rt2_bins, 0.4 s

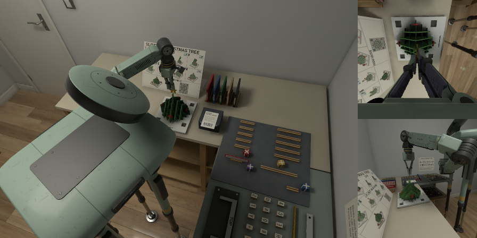R 569 183 235, 0 -1 -100, -94 -33 1, 3. Base. Camera -85 -498 1097, 45 45 -77, 63 -77 -9

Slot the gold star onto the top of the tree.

0 129 134 121 128 128 128 255 128 128 128
